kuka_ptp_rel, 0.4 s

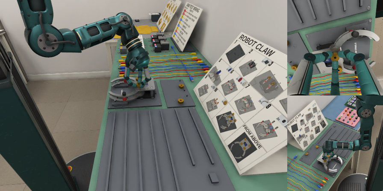R joints -4 -12 110 -38 -87 -105, 327 -48 67, 0 1 -100, -30 95 1, 18, tips 0 -17 151, 15 9 151, -15 9 151. Torso joints 811. Base. Camera 17 -581 446, 43 69 -58, 84 -54 -2

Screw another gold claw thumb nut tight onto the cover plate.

PTP_REL {A1 0.84, A2 5.98, A3 -5.69, A4 -0.12, A5 -19.15, A6 23.28}
GRIP(21.6)
SET_thumb({thumb_x 0.0, thumb_y -23.4, thumb_z 11.3})
SET_index({index_x 27.7, index_y 16.4, index_z 18.4})
SET_middle({middle_x -25.5, middle_y 15.3, middle_z 16.4})
